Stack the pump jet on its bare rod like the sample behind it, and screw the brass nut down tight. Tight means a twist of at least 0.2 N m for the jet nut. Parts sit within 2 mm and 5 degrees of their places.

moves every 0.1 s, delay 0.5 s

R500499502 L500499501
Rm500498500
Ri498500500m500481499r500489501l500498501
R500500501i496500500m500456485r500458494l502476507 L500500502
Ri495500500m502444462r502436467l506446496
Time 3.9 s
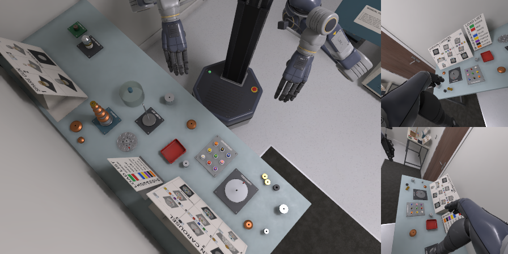C571 R494708387508600494514493401096t515488623i521606624m504606625r487607622l472604602e452715459 L584722369500600500541500591096t515512623i521394624m504394625r487393622l472396602e651724389

Ri496500500m502457456r503447447l507438468
Rm502480467r502475452l504460454
Rm501495486
Rm500499493l501500485
Rt500501500i500497501m500500495r500500498l501500494
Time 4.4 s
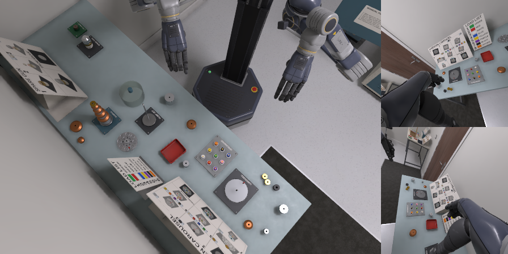C571 R494709387508600494514493401081t515488623i518606624m504563611r488565615l474579609e452715459 L584722369500600500541500591096t515512623i521394624m504394625r487393622l472396602e651724389

R499509503499503499500t500509501i500486501l501500496
R496523504499508497500t500512501i500484501
R492535506499513496500t500507501i500495501r500500499
R490542507499516496500t500517501i500488501m500500499r500501498l500500498
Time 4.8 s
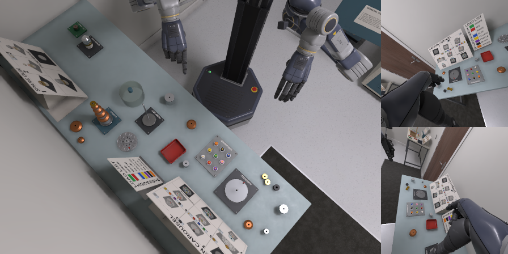C571 R494709387508600494514493401071t515488623i515605624m506543578r490540567l478539563e452715459 L584722370500600500541500591096t515512623i521394624m504394625r487393622l472396602e651724389

R490546507499517495500t500505500i500498500m500500501r500501500l501500500e488532520
R491547507498517495500t500504500i500498499e491533522
R491546507498517495500t500505500i500497500m501500500e494532521
R491546507499517495500t500499500i500502500m500500499
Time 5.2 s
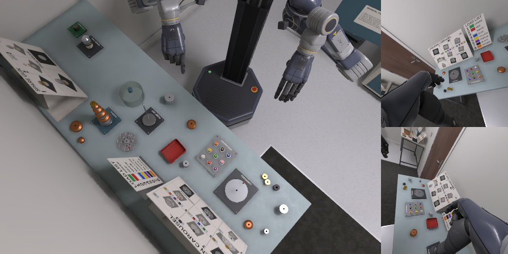C571 R492718388511599492503491400054t515498624i515591625m506543574r490540566l479539560e449723462 L584722369500600500541500591096t515512623i521394624m504394625r487393622l472396602e651724389

R491547507499517495500m500500499r500499500
R491547507499517495500
R491548508499517496500m500500501e504533519
R491549508498516496500e507533521
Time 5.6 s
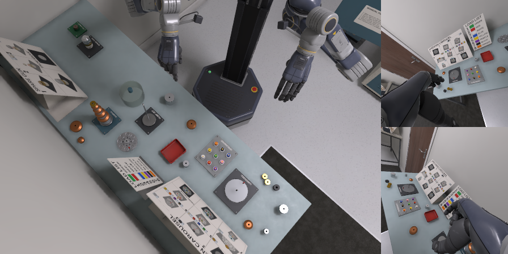C571 R488739390515598486476490404046t515505625i515588626m506543575r490541566l479539560e445737472 L584722370500600500541500591096t515512623i521394624m504394625r487393622l472396602e651724389

R490549508498516496500e511536521
R490548508499516495500e514536520
R491548507499517495500e516534519
R491546507499517495500e518532519
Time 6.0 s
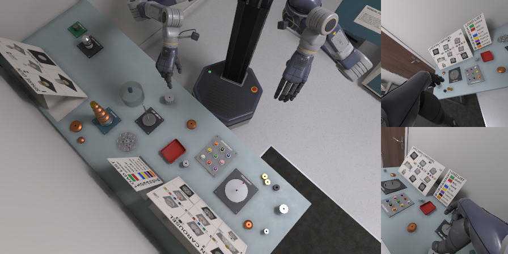C571 R484758392518596480454491412047t515505625i515589626m506543574r490540566l479539560e445749478 L584722369500600500541500591096t515512623i521394624m504394625r487393622l472396602e651724389

R490544508499517496500e520530518
R490542508499517496500e521528517
R492538507498516496500e520524514
R493533506499514496500e518519511
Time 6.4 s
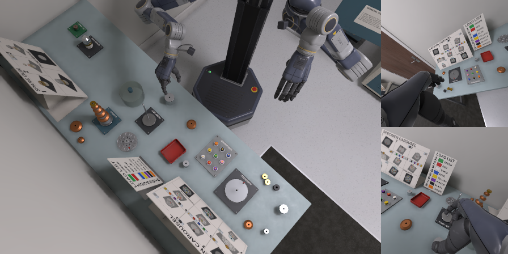C571 R480782395520594472430494429047t515504625i515589626m506543575r490540566l479539560e451769490 L584722370500600500541500591096t515512623i521394624m504394625r487393622l472396602e651724389

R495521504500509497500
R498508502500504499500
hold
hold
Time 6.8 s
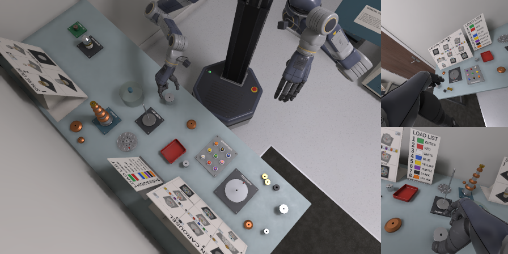C571 R475801398518592465414498449047t515504625i515589626m506543575r490540566l479539560e461782499 L584722370500600500541500591096t515512623i521394624m504394625r487393622l472396602e651724389

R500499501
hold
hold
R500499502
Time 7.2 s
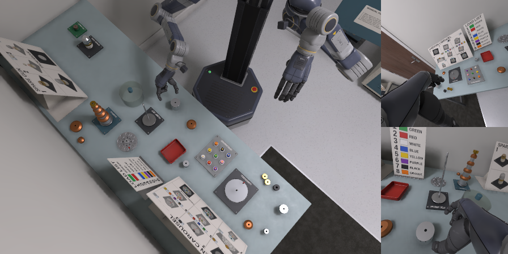C571 R474807399518591463410500457047t515504625i515589626m506543575r490540566l479539560e464785500 L584722369500600500541500591096t515512623i521394624m504394625r487393622l472396602e651724389

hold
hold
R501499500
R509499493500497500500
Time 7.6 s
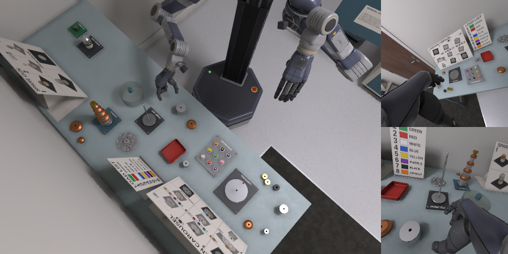C571 R474807399518591463410500457047t515504625i515589626m506543575r490540566l479539560e464785500 L584722370500600500541500591096t515512623i521394624m504394625r487393622l472396602e651724389

R517500484500494500500
R523500478500492501500e496496475
R525500476500491501500e496495473
R523500479500492500500e498496476
R518499484499494500500e499497481
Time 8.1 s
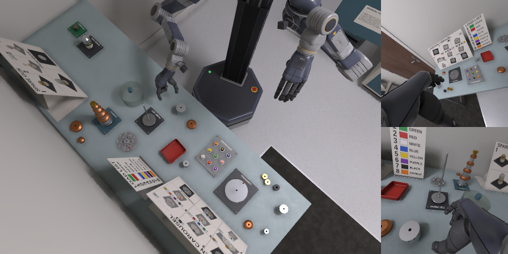C571 R474806399518591463410500457047t515504625i515589626m506543575r490540566l479539560e464785500 L584722370500600500541500591096t515512623i521394624m504394625r487393622l472396602e651724389

R510499492499497500500
R503499499
hold
hold
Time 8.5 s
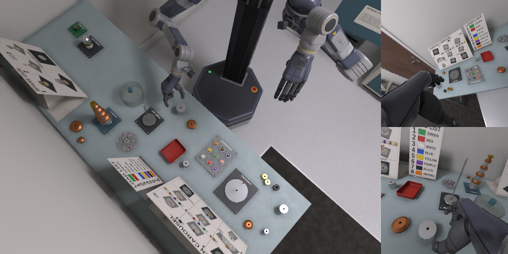C571 R485807389522592467416500445047t515504625i515589626m506543575r490540566l479539560e463783487 L584722369500600500541500591096t515512623i521394624m504394625r487393622l472396602e651724389

R500511501t500503500i500497500
R500522502i500496500
R500522502t500504500
R499516501t500503500i500496500e503503506
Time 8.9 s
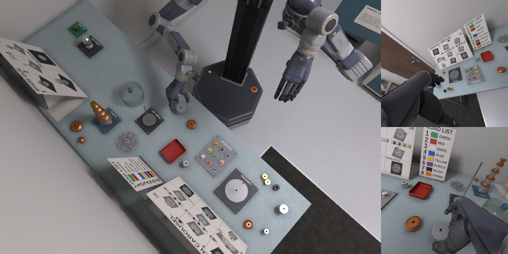C571 R489807385523591467419500442047t515504625i515589626m506543575r490540566l479539560e463783485 L584722370500600500541500591096t515512623i521394624m504394625r487393622l472396602e651724389

R500509501500500499500t500503500i500496500
R500503501t500503500
R500501502t500503500i500496500
R500501501t500503500i500496500
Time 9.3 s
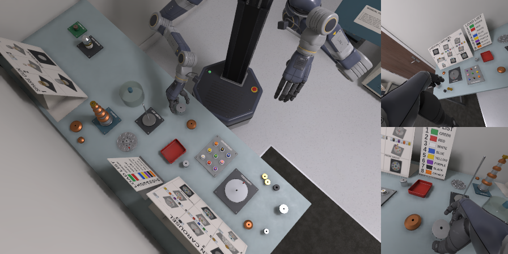C571 R489813385523591467419500442043t515507625i515586626m506543575r490540566l479539560e465786488 L584722369500600500541500591096t515512623i521394624m504394625r487393622l472396602e651724389

Rt500503500i500496500
R500500501t500503500i500495500
R500501501t500503500i500495500
Rt500504500i500494500
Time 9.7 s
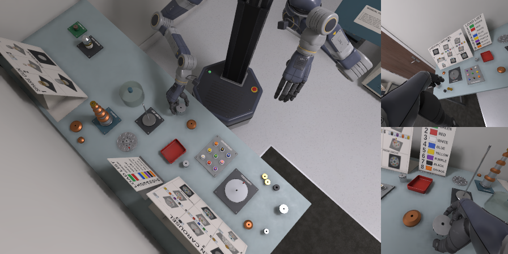C571 R489816385524591467419500442038t516510625i515582626m506543575r490540566l479539560e466786489 L584722369500600500541500591096t515512623i521394624m504394625r487393622l472396602e651724389

Rt500504500i500494500
Rt500500499i500498500
Rt500508499i500491498m500500499r500500499l500500499
Rt501517497i502482496m500500497r500500497l500500497
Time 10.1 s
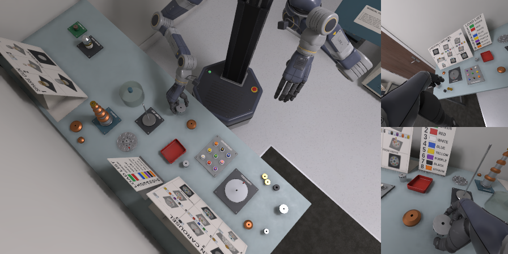C571 R489817385524591467419500442032t515513625i515577626m506543575r490540566l479539560e466786489 L584722369500600500541500591096t515512623i521394624m504394625r487393622l472396602e651724389

R500499501t502524495i503477493
R500490501i503478494m500500497r500500497
R498478501t501525495i502477493m500500497r500500497l501501497
R492468499m500500497e488487489
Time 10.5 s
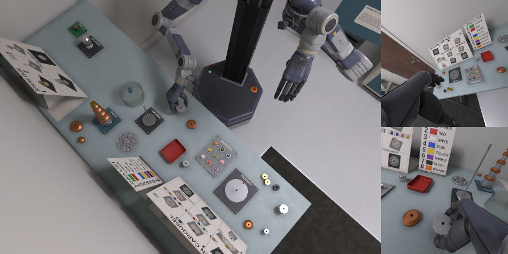C571 R489817385524591467419500442029t515514624i515574626m506543574r490540566l479539560e466786489 L584722369500600500541500591096t515512623i521394624m504394625r487393622l472396602e651724389

R486461496500502500500t502524495m500500497r500500497e485482485
R482458494500503500500m500500497r500500497l500500498e485480484
R479458494500503500500e485479484
R477458493500503500500i504477494m500500497r500501497l500500498e485477485
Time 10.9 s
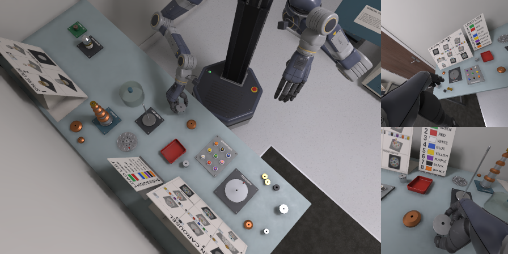C571 R488813385524591467418500442027t515516624i516572625m506544570r490540563l479539556e465785488 L584722369500600500541500591096t515512623i521394624m504394625r487393622l472396602e651724389

R476457493500503500500e487476485
R476457493499503501500e488475486
R476459493499503501500m500501498r500501499l500501499e488474487
R473460492500503500500e490474487
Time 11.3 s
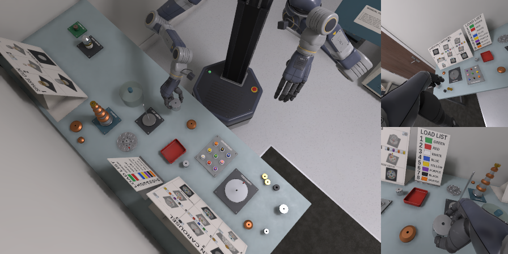C571 R480795383523591466416500445027t515516624i514572625m506544567r490540559l479540553e458777481 L584722369500600500541500591096t515512623i521394624m504394625r487393622l472396602e651724389

R471462491500503500500e492475488
R469468491500504500500t502524495m500501499r499501499l500501499e493477490
R468475490499504500500e495481492
R472486491499504500500e497488495
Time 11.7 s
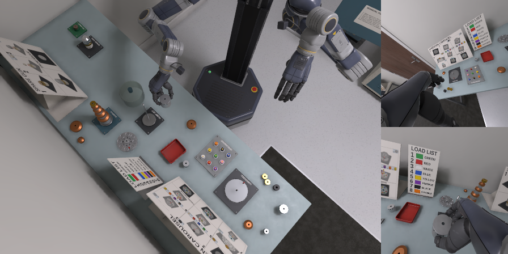C571 R469777379520591465414500449027t515516624i515572625m506544564r490541557l479540552e452765475 L584722369500600500541500591096t515512623i521394624m504394625r487393622l472396602e651724389

R478495494
R488499497500502501500
R496499500
hold
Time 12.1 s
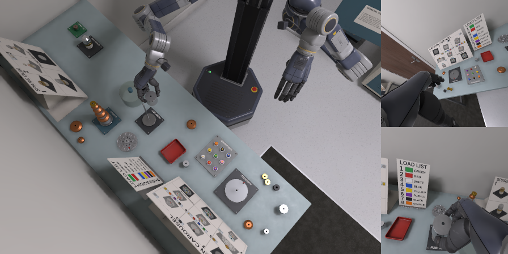C571 R455763374519591464411500454028t515516624i515572625m506545563r490542556l478542551e449755471 L584722369500600500541500591096t515512623i521394624m504394625r487393622l472396602e651724389

hold
hold
hold
hold
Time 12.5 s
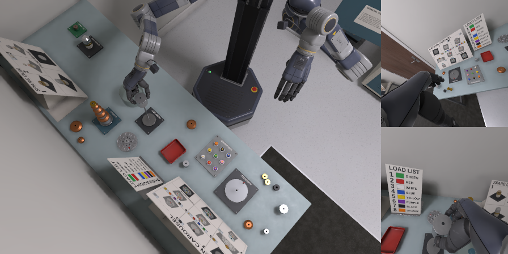C571 R449762372517591463410500457028t515516624i515572625m506545562r490542556l478542551e449754470 L584722369500600500541500591096t515512623i521394624m504394625r487393622l472396602e651724389

R501499501
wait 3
R501504502500500499500
R501509503
R500510502
R500510501
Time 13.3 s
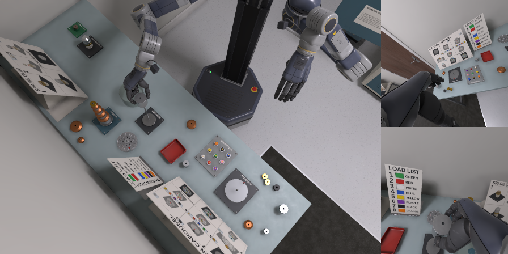C571 R449762372517591463410500457028t515516624i515572625m506545562r490542556l478542551e449754470 L584722370500600500541500591096t515512623i521394624m504394625r487393622l472396602e651724389

R500513501
R501517501
R501526501e504513507
R500535502e505517510
R500539502e507521510
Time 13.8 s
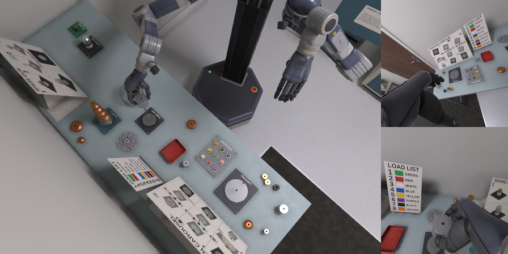C571 R449766372518591463410500457028t515516624i515572625m506545562r490542556l478542551e449757471 L584722370500600500541500591096t515512623i521394624m504394625r487393622l472396602e651724389

R500542501e509522509
R500543501e510521509
R500542502e511520509
R501540502e511518507
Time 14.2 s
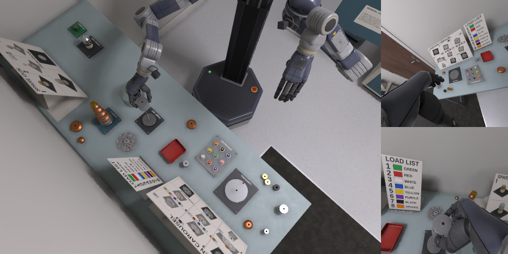C571 R450776372518591464410500457028t515516624i515572625m506545562r490542556l478542551e451763475 L584722369500600500541500591096t515512623i521394624m504394625r487393622l472396602e651724389

R501537501e510516506
R500530501e508512504
R500521501e506508503
R501510501e503504501
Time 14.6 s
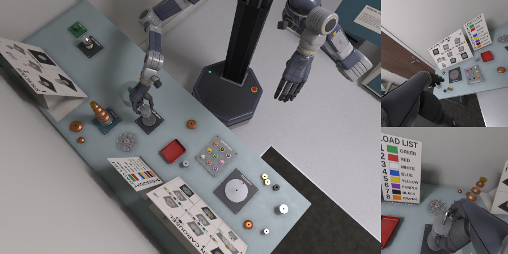C571 R449795372518591464410501457028t515516624i515572625m506545562r490542556l478542551e456773479 L584722369500600500541500591096t515512623i521394624m504394625r487393622l472396602e651724389

Re501501500
hold
hold
Rt501518497i502482496r500501500
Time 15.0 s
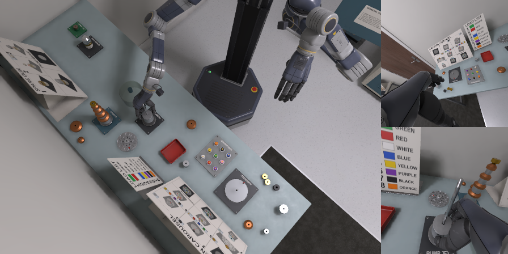C571 R449810372518591464410500456028t515516624i515572625m506545562r490542556l478542551e459778481 L584722369500600500541500591096t515512623i521394624m504394625r487393622l472396602e651724389

R500498501t501506499i501494499
R500498502t500499500i500501500r500499500
R499496503t500498500i500502500r500499500
R498489505t500497500i500503500
R497479508t500496500i500504500
R497469509t500489500i500513500m500499505r500498502l500499504e491489502
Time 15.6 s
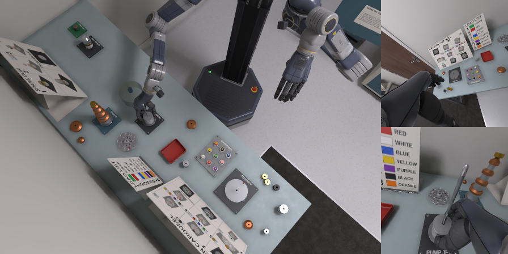C571 R450812372518591463410500457028t515516624i515573625m506545562r490542556l478542551e460778481 L584722370500600500541500591096t515512623i521394624m504394625r487393622l472396602e651724389

R497462509t500487500i500516500m500498507r500499506l500499503e488485500
R497457506t500491500m500499508r500499505l501498506e487481496
R499454503m500499507r500500504l500499503e488479491
R501452500m500500505r500500502l500500503e488476488
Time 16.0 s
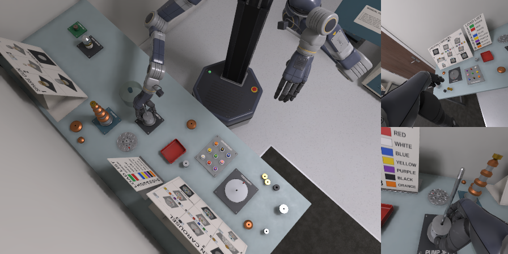C571 R449809374518591463410500457032t515513624i515576626m506545562r490541556l478542551e459777482 L584722369500600500541500591096t515512623i521394624m504394625r487393622l472396602e651724389

R502452499r500500502l500500502e489475486
R502452499r500500502e491474485
R503454497r500500502e493473483
R504461493r500500502l501500501e495475483
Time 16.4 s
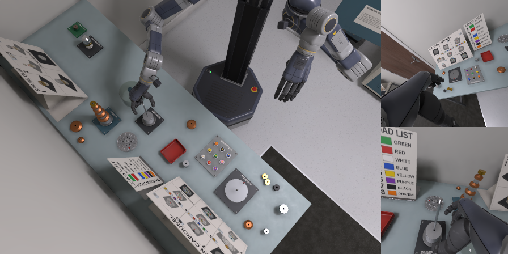C571 R447791377518591463410500457051t515501624i515591626m506544570r490540561l478540555e453770481 L584722370500600500541500591096t515512623i521394624m504394625r487393622l472396602e651724389

R505469491
R504482494
Rr500500501l500499501
hold
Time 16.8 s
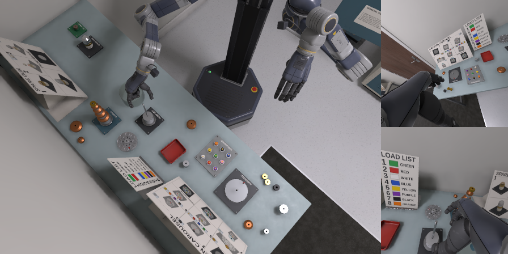C571 R448770376518591463410500457052t515501624i515592626m506543574r490540564l478540558e449758475 L584722370500600500541500591096t515512623i521394624m504394625r487393622l472396602e651724389

hold
hold
hold
B505502497
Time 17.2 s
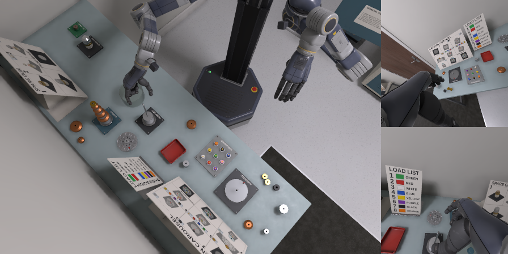C571 R450759372518591464410500457052t515501624i515592626m506544574r490540565l479540559e448752470 L584722369500600500541500591096t515512623i521394624m504394625r487393622l472396602e651724389

B513505491
B521507484
B529510478
B537513473
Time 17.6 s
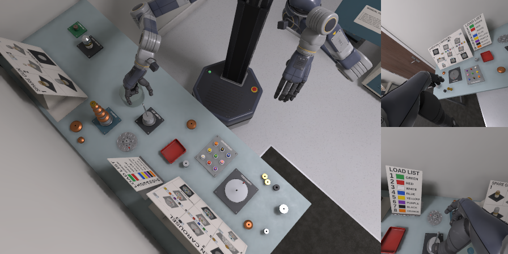C571 R450760373518591463410500457052t515501624i515592626m506544574r490540566l478539560e448752470 L584722370500600500541500591096t515512623i521394624m504394625r487393622l472396602e651724389

B543515469
R501499500 B548516465
B551516462
B553517461
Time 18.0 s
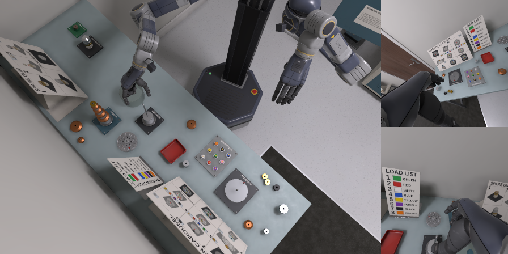C571 R445759370517591463408500460052t515501624i515592626m506544574r490540566l478539560e447752466 L579722363500600500545500590096t515512623i521394624m504394625r487393622l472396602e646724376

B553517461
B552517462
B549516464
B544515467
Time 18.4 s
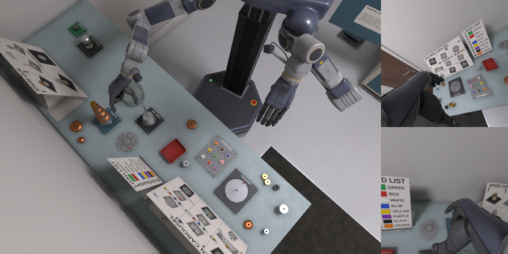C571 R431760362513591461405500470052t515501624i515592626m506544574r490540566l478539560e442752458 L563722341500600500553500585096t515512623i521394624m504394625r487393622l472396602e630724347

B539513471
B533511476
B525509481
B516506488
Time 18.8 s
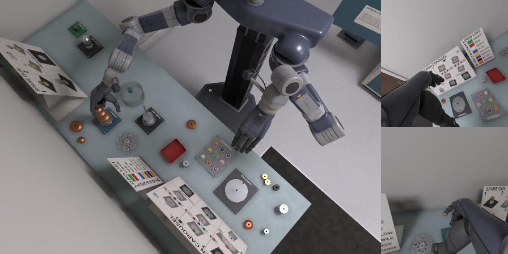C571 R412760355508591460402500481052t515501624i515592626m506544574r490540566l478539560e435752449 L541722318500600501563499578096t515512623i521394624m504394625r487393622l472396602e609724317

B508503494
hold
hold
hold
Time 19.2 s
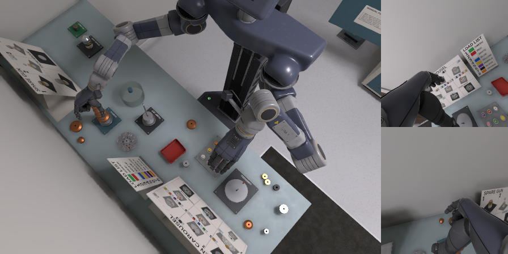C571 R399760352505591460401500490052t515501624i515592626m506544574r490540566l478539560e431752445 L525722304500600501570499572096t515512623i521394624m504394625r487393622l472396602e594724299

hold
hold
hold
hold
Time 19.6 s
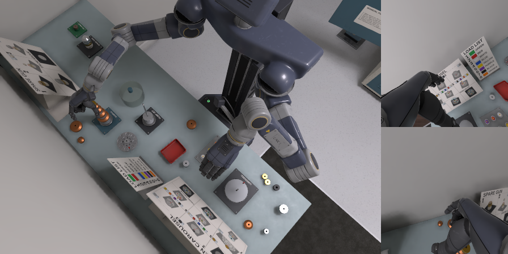C571 R397759352504591459400500491052t515501624i515592626m506544574r490540566l478539560e430752444 L522722302500600500571500571096t515512623i521394624m504394625r487393622l472396602e592724297

hold
hold
R489509503
R475520504
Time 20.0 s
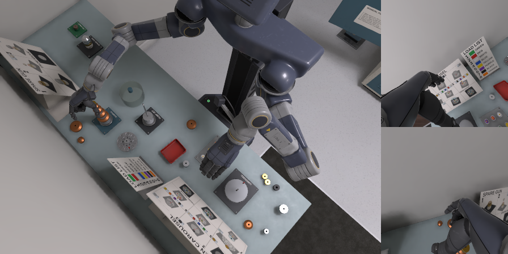C571 R397760352504591459400500491052t515501624i515592626m506544574r490540566l478539560e430752444 L521722302500600500571500571096t515512623i521394624m504394625r487393622l472396602e592724297

R466527505499500500500
R462530507
R460531508e504509505
R461531507499500501500e502505501
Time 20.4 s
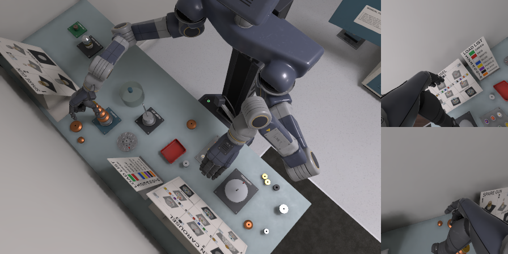C571 R397760352504591459400500491052t515501624i515592626m506544574r490540566l478539560e430753444 L522722302500600500571500571096t515512623i521394624m504394625r487393622l472396602e592724297

R465531507
R470531507499500501500
R479531508
R488531509499500500500
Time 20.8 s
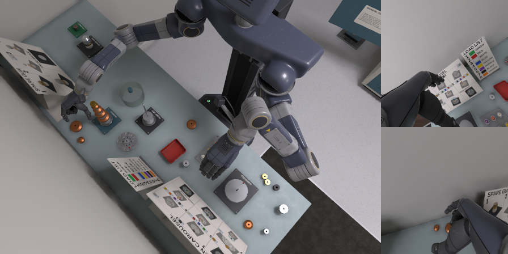C571 R381773354504591459400501491052t515501624i515592626m506544574r490540566l478539560e432758446 L521722302500600500571500571096t515512623i521394624m504394625r487393622l472396602e592724297

R493531510
R494532510
R494532509e505509502
R494532509
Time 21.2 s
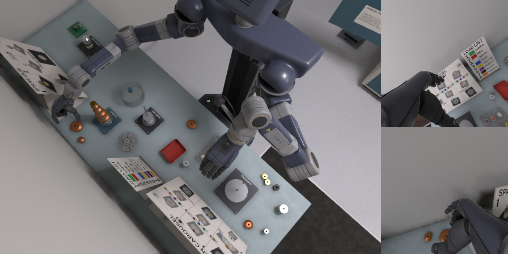C571 R366787357504591459400500490052t515501624i515592626m506544574r490540566l478539560e433761445 L521722302500600500571500571096t515512623i521394624m504394625r487393622l472396602e592724297

R495531509
R496526508
R499515505
hold
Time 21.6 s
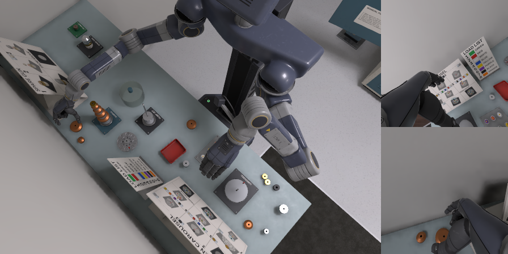C571 R362802361505591458400501490052t515501624i515592626m506544574r490540566l478539560e436767447 L522722302500600500571500571096t515512623i521394624m504394625r487393622l472396602e592724297

R501499501
hold
hold
hold
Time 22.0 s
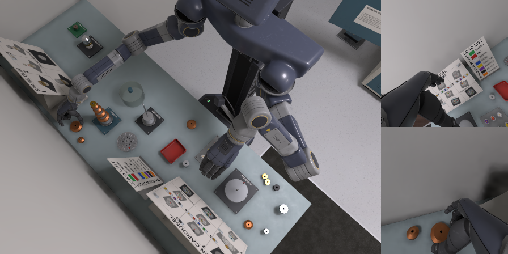C571 R359814365505591458400501490052t515501624i515592626m506544574r490540566l478539560e438771446 L521722302500600500571500571096t515512623i521394624m504394625r487393622l472396602e592724297

R502508500t500503500i500499500
R503517501500500501500t500511501i500491501m500500499r500501499l501501499
R503518501t500503500i500498500m500500501r500501500l501500500
R502513501t500511500i500490500m500500499r500501498l500500499
R501507501t500497499i500503499m500500501r500500501l500500501
Rt500497500
